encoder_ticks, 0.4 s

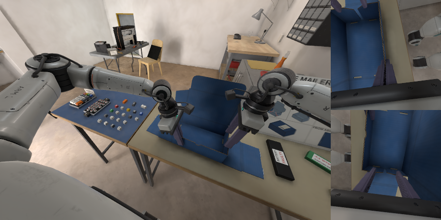R joints 86 29 -81 89 -91 94 -28, 494 -107 82, -1 7 -100, 100 -4 -2, 67. L joints 96 41 -106 110 -81 59 -26, 423 77 40, 0 -34 -94, -100 2 -1, 3. Torso joints 319. Base. Camera 144 33 475, 68 29 -67, 40 -92 0
3023,2374,1125,3057,1011,3112,1730,67,3144,2514,847,3294,1131,2722,1747,3,319,0,0,2048

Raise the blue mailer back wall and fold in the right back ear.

3001,2378,1111,3084,987,3086,1755,68,3135,2508,838,3286,1119,2711,1769,0,317,0,0,2048
